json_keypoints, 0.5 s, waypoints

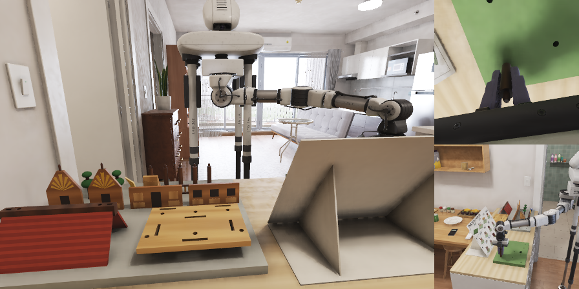R 713 471 66, 0 0 -100, -100 0 0, 15. Base. Camera 1323 -125 344, -97 8 -23, 9 100 -1
{"arm": {"points": [712.9, 470.8, 186.4, 730.5, 471.0, 66.4, 695.4, 470.9, 66.4]}, "base": [0.0, 0.0, 0.000]}

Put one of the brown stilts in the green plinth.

{"arm": {"points": [712.9, 470.8, 178.8, 738.9, 471.1, 58.8, 686.9, 470.8, 58.8]}}
